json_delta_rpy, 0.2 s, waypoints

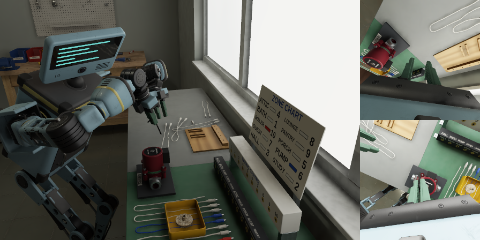R 500 -10 261, 18 32 -93, 91 -41 3, 4. L 447 187 201, 30 -17 -94, 38 92 -5, 30. Base. Camera 997 -986 737, -33 85 -40, 94 35 -4

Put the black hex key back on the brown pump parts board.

{"right": {"position": {"x": -3.0, "y": -7.2, "z": -1.9}, "rotation": {"roll": -3.4, "pitch": -10.0, "yaw": 23.6}, "grip": 0.00}, "left": {"position": {"x": 7.5, "y": -28.9, "z": 11.1}, "rotation": {"roll": -12.0, "pitch": 9.7, "yaw": 14.2}}, "base": {"forward": 0.0, "left": -0.1, "turn_left": 0.0}}
